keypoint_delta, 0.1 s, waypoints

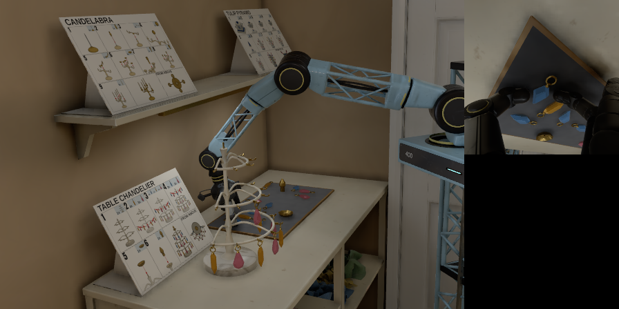R -34 774 1918, 24 97 8, -8 -6 100, 40, tips 0 -33 157, 30 122 159, 0 31 160, -30 124 157. Base. Camera 788, -1 26 97, 100 5 0

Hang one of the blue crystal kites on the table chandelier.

R500503501499499503501500494t500503501i500503498m500496500r500500500 B500500500
